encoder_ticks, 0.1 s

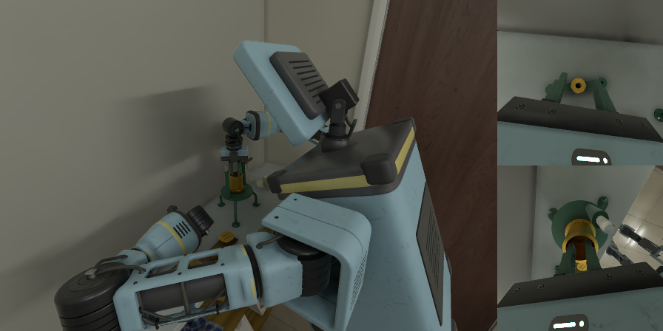R joints 125 23 -91 87 -80 93 116, 531 -92 194, 0 0 -100, -79 -62 0, 18. L joints 111 55 -105 127 -144 67 82, 520 222 65, 65 -4 -76, -7 -100 -1, 48. Torso joints 426. Base. Camera -58 530 636, 58 -70 -43, -78 -63 -3
3475,2311,1008,3040,1135,3110,3368,18,3310,2675,856,3491,410,2811,2985,48,426,0,0,2048

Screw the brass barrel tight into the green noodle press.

3468,2311,1017,3040,1128,3115,3050,18,3309,2675,856,3490,409,2810,2985,48,426,0,0,2048
